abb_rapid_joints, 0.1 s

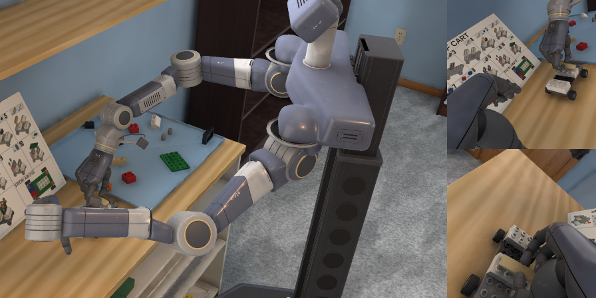R joints 10 80 -96 63 98 -44 -22, 558 84 65, -1 2 -100, 37 93 2, 5, tips 18 33 106, 18 59 108, 7 45 62, -10 42 56, -22 42 51. L joints 42 73 -38 33 90 -101 -67, 583 337 170, -11 -34 -94, -50 83 -24, 96, tips 15 12 123, 21 -106 124, 4 -106 125, -13 -107 122, -28 -104 102. Torso joints 489. Base. Camera 258 1388 1098, -1 -85 -53, -99 -5 11
T_ROB_R: MoveAbsJ [10.2,80.0,-95.7,62.5,97.9,-44.4,-21.7], vmax, fine, tool0;
T_ROB_R: g_MoveTo 4.6;
T_ROB_R: Set_thumb [17.8,32.6,106.5];
T_ROB_R: Set_index [18.2,59.0,107.7];
T_ROB_R: Set_middle [6.6,45.5,62.4];
T_ROB_R: Set_ring [-10.0,42.3,56.0];
T_ROB_R: Set_little [-21.7,41.6,51.1];
T_ROB_L: MoveAbsJ [41.7,73.3,-37.6,33.1,90.3,-101.1,-67.2], vmax, fine, tool0;
T_ROB_L: g_MoveTo 96.0;
T_ROB_L: Set_thumb [15.1,12.0,123.1];
T_ROB_L: Set_index [21.1,-105.7,124.2];
T_ROB_L: Set_middle [4.0,-106.2,125.3];
T_ROB_L: Set_ring [-12.5,-106.9,121.5];
T_ROB_L: Set_little [-28.1,-104.4,102.2];
Set_torso [488.6];
Set_base [0.0,0.0,0.0];

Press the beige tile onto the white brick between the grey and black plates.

T_ROB_R: MoveAbsJ [8.3,79.2,-96.0,60.5,97.5,-43.3,-21.6], vmax, fine, tool0;
T_ROB_R: g_MoveTo 0.0;
T_ROB_R: Set_thumb [18.5,36.2,103.5];
T_ROB_R: Set_index [19.2,53.1,104.6];
T_ROB_R: Set_middle [6.7,44.7,63.2];
T_ROB_R: Set_ring [-10.4,41.8,56.5];
T_ROB_R: Set_little [-21.1,40.7,51.8];
T_ROB_L: MoveAbsJ [41.8,73.3,-37.6,33.2,90.3,-101.1,-67.1], vmax, fine, tool0;
